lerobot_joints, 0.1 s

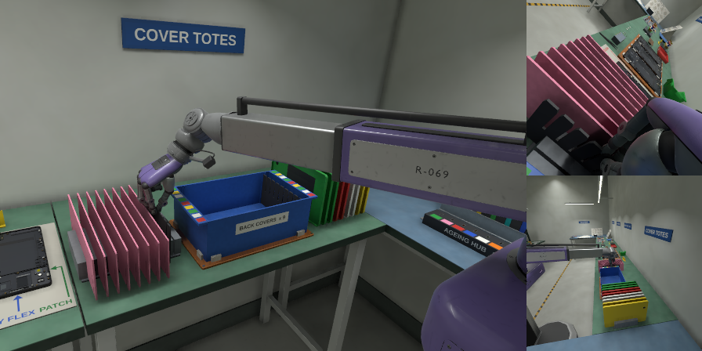R joints -17 83 251 36 -68 -83, 756 326 103, 12 0 -99, 2 100 0, 0, tips 15 41 122, 23 54 121, 6 54 123, -8 31 75, -17 31 66. Torso joints 691. Base. Camera -21 591 539, 74 -55 -38, -57 -82 9
{"j1.pos": -17.1, "j2.pos": 83.3, "j3.pos": 250.6, "j4.pos": 35.7, "j5.pos": -68.3, "j6.pos": -83.3, "grip.pos": 0, "thumb_x.pos": 14.8, "thumb_y.pos": 41.2, "thumb_z.pos": 121.7, "index_x.pos": 23.2, "index_y.pos": 54.5, "index_z.pos": 121.1, "middle_x.pos": 5.8, "middle_y.pos": 54.1, "middle_z.pos": 123.0, "ring_x.pos": -8.4, "ring_y.pos": 30.6, "ring_z.pos": 74.8, "little_x.pos": -17.0, "little_y.pos": 31.3, "little_z.pos": 66.2, "t1.pos": 691.0, "forward.pos": 0.0, "left.pos": 0.0, "turn_left.pos": 0.0}

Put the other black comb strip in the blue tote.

{"j1.pos": -17.1, "j2.pos": 83.8, "j3.pos": 249.7, "j4.pos": 35.5, "j5.pos": -68.7, "j6.pos": -82.9, "grip.pos": 0, "thumb_x.pos": 16.9, "thumb_y.pos": 57.3, "thumb_z.pos": 114.3, "index_x.pos": 22.2, "index_y.pos": 47.5, "index_z.pos": 119.1, "middle_x.pos": 5.3, "middle_y.pos": 44.4, "middle_z.pos": 118.2, "ring_x.pos": -8.4, "ring_y.pos": 29.8, "ring_z.pos": 71.5, "little_x.pos": -16.0, "little_y.pos": 30.2, "little_z.pos": 62.1, "t1.pos": 691.0, "forward.pos": 0.1, "left.pos": -0.1, "turn_left.pos": 0.0}
